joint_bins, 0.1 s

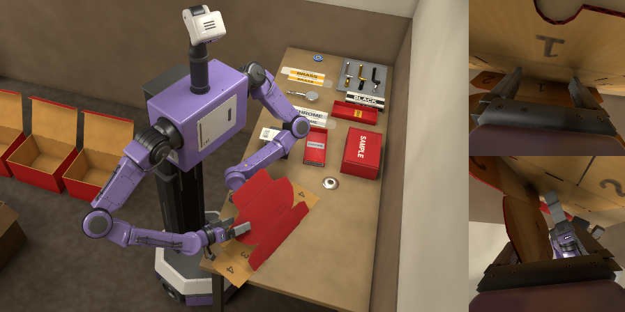R joints -2 69 130 119 -9 -32 -159, 326 -104 95, 26 94 -21, -81 9 -58, 94. L joints 44 23 73 113 -156 -112 141, 362 8 21, 76 -1 -65, 2 100 0, 94. Torso joints 826. Base. Camera 871 -800 1440, -43 52 -74, 75 66 2

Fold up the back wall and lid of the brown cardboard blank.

154 119 118 111 136 106 179 255 128 128 128 128 128 127 128 255 128 128 128 128
